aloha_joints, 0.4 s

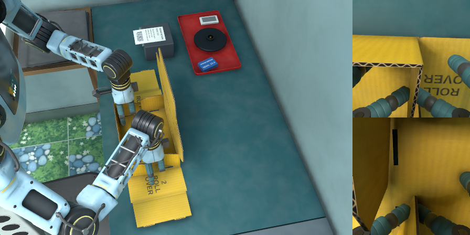R joints 21 22 -49 96 29 -93 -43, 401 -103 16, 1 0 -100, 0 100 0, 100, tips 19 -57 131, 19 59 131, -19 7 125, -19 -7 125. L joints 12 22 -44 109 25 -101 -42, 356 103 44, 0 0 -100, 1 100 0, 76, tips 19 46 131, 19 -46 132, -19 -7 125, -19 7 124. Torso joints 773. Base. Camera 346 -615 1022, 14 54 -83, 97 -26 -1
[0.214, 0.386, -0.770, 1.901, 0.435, -1.771, -0.736, 0.68, 0.019, 0.046, 0.131, 0.019, -0.046, 0.132, -0.019, -0.007, 0.125, -0.019, 0.007, 0.124, 0.367, 0.380, -0.856, 1.671, 0.511, -1.624, -0.745, 0.89, 0.019, -0.057, 0.131, 0.019, 0.059, 0.131, -0.019, 0.007, 0.125, -0.019, -0.007, 0.125, 0.773, 0.000, 0.000, 0.000]

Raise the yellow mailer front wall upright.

[0.221, 0.381, -0.774, 1.859, 0.431, -1.739, -0.749, 0.68, 0.019, 0.046, 0.131, 0.019, -0.047, 0.132, -0.019, 0.003, 0.120, -0.019, -0.002, 0.120, 0.371, 0.382, -0.855, 1.682, 0.523, -1.643, -0.750, 0.88, 0.018, -0.058, 0.131, 0.019, 0.057, 0.131, -0.019, -0.002, 0.121, -0.019, 0.004, 0.119, 0.772, 0.000, 0.000, 0.000]
